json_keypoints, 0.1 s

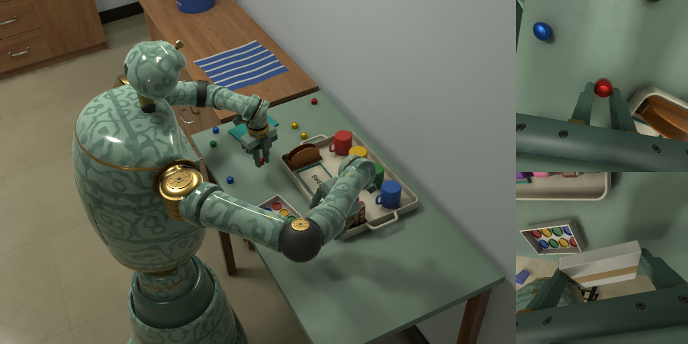R 426 -296 935, -30 26 -92, 14 -94 -31, 98. L 409 89 865, 0 0 -100, 98 22 0, 23. Base. Camera -92 -1236 2110, 25 69 -67, 90 -42 -10
{"right": {"points": [461.7, -326.8, 1045.3, 417.9, -240.1, 953.2, 434.6, -351.6, 916.6]}, "left": {"points": [409.1, 88.7, 985.0, 429.7, 93.3, 865.0, 387.9, 83.9, 865.1]}, "base": [0.0, 0.0, 0.000]}

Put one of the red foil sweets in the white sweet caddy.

{"right": {"points": [469.9, -285.3, 1062.0, 429.8, -190.0, 977.8, 469.9, -287.4, 928.7]}, "left": {"points": [396.1, 48.1, 990.9, 415.6, 45.5, 870.9, 375.6, 50.6, 871.0]}}
